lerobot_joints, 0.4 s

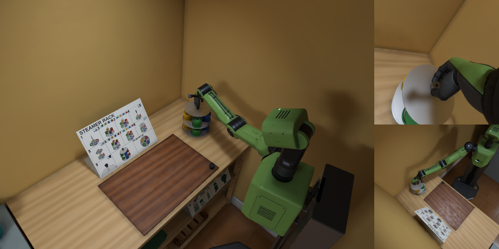R joints 54 33 49 -75 32, 646 -546 197, 0 0 -100, 58 -82 0, 16, tips 15 32 123, 24 61 125, 6 64 125, -10 43 56. Torso joints 719. Base. Camera 76 620 1259, 35 -64 -69, -86 -51 4
{"j1.pos": 54.0, "j2.pos": 33.1, "j3.pos": 48.8, "j4.pos": -75.0, "j5.pos": 32.3, "grip.pos": 17, "thumb_x.pos": 15.4, "thumb_y.pos": 31.7, "thumb_z.pos": 123.5, "index_x.pos": 24.2, "index_y.pos": 61.4, "index_z.pos": 124.5, "middle_x.pos": 6.2, "middle_y.pos": 63.7, "middle_z.pos": 124.7, "ring_x.pos": -9.9, "ring_y.pos": 42.8, "ring_z.pos": 55.6, "t1.pos": 719.4, "forward.pos": 0.0, "left.pos": 0.0, "turn_left.pos": 0.0}

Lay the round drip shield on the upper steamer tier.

{"j1.pos": 52.8, "j2.pos": 32.7, "j3.pos": 47.2, "j4.pos": -72.3, "j5.pos": 32.7, "grip.pos": 2, "thumb_x.pos": 16.5, "thumb_y.pos": 37.7, "thumb_z.pos": 121.4, "index_x.pos": 23.2, "index_y.pos": 58.5, "index_z.pos": 123.5, "middle_x.pos": 6.2, "middle_y.pos": 59.7, "middle_z.pos": 122.7, "ring_x.pos": -9.9, "ring_y.pos": 42.9, "ring_z.pos": 55.5, "t1.pos": 719.4, "forward.pos": 0.0, "left.pos": 0.0, "turn_left.pos": 0.0}
